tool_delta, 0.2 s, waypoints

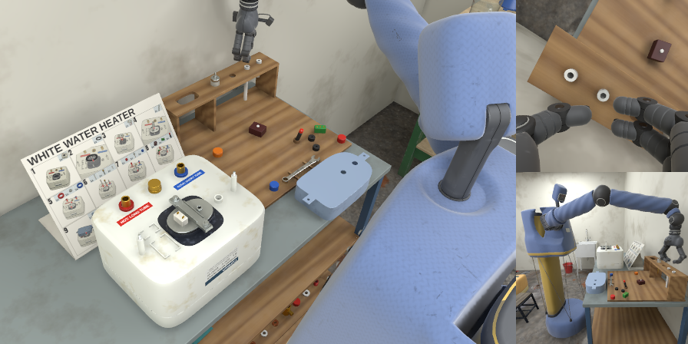R 15 904 1495, -1 100 -1, -25 -1 -97, 24, tips 0 -24 159, 15 22 160, -15 23 160. Base. Camera 1113, 5 70 71, 100 -7 0

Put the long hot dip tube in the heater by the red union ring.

R501500513501501500501t500500500i500500501m500500500 B500500500
